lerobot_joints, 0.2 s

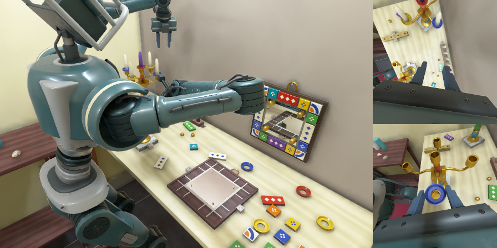R joints 101 37 -110 127 -73 29 -23, 303 37 219, -13 72 -69, 98 18 0, 51. L joints 124 33 -103 77 103 -105 -77, 522 237 419, 10 19 -98, 89 -45 1, 39. Torso joints 406. Base. Camera -180 -712 707, 57 63 -53, 75 -66 1
{"right_j1.pos": 101.4, "right_j2.pos": 36.8, "right_j3.pos": -110.2, "right_j4.pos": 127.3, "right_j5.pos": -73.4, "right_j6.pos": 28.9, "right_j7.pos": -23.3, "right_grip.pos": 46, "left_j1.pos": 124.1, "left_j2.pos": 33.2, "left_j3.pos": -103.1, "left_j4.pos": 76.8, "left_j5.pos": 103.5, "left_j6.pos": -105.4, "left_j7.pos": -76.8, "left_grip.pos": 36, "t1.pos": 406.0, "forward.pos": 0.0, "left.pos": 0.0, "turn_left.pos": 0.0}

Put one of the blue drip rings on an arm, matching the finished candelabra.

{"right_j1.pos": 101.3, "right_j2.pos": 36.7, "right_j3.pos": -110.3, "right_j4.pos": 127.3, "right_j5.pos": -73.5, "right_j6.pos": 28.8, "right_j7.pos": -23.3, "right_grip.pos": 60, "left_j1.pos": 124.1, "left_j2.pos": 33.2, "left_j3.pos": -103.1, "left_j4.pos": 76.7, "left_j5.pos": 103.5, "left_j6.pos": -105.4, "left_j7.pos": -76.8, "left_grip.pos": 36, "t1.pos": 405.9, "forward.pos": 0.0, "left.pos": 0.0, "turn_left.pos": 0.0}
